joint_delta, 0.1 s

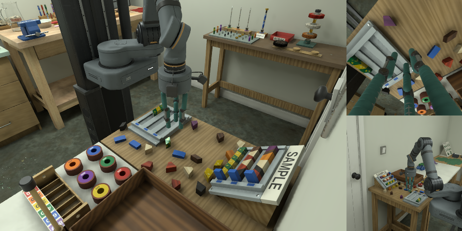R joints -49 82 27 111 -13 49 41, 450 -70 66, 0 0 -100, 100 5 0, 34. Torso joints 732. Base. Camera 829 -522 531, -52 61 -59, 76 64 -1

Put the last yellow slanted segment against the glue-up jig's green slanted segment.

R537426573368484558620500 B500500500
